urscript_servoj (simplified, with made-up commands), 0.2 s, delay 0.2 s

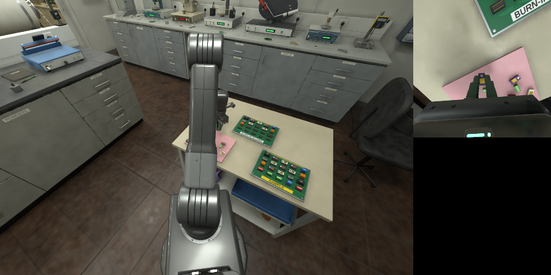R joints 9 53 82 0 46 52, 580 -148 66, 0 0 -100, -88 -48 0, 14. Torso joints 408. Base. Camera -90 -7 737, 66 -6 -75, -9 -100 0
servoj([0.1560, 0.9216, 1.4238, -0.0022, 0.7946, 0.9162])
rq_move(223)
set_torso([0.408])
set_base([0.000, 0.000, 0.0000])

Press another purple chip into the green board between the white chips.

servoj([0.3115, 0.9773, 1.2728, 0.0015, 0.8926, 0.1114])
rq_move(255)
set_base([0.000, 0.000, 0.0002])
